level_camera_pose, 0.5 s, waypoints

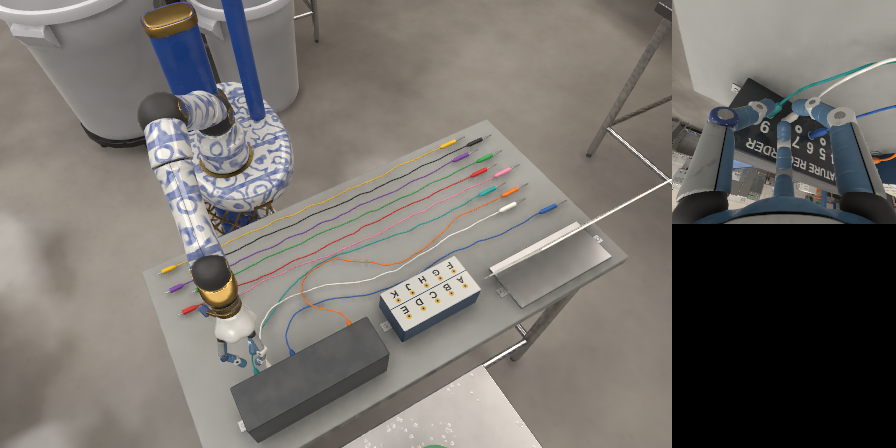R -228 1048 357, 18 91 -37, 86 3 51, 23, tips 0 -20 147, 17 10 146, -17 10 146. Base. Camera 2007, -3 83 56, 100 4 0
R443762339518591463586503551023t500500500i500500500m500500500 B500500500

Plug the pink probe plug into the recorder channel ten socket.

R435758352502597474600499504030t500498499i503502500m497501500
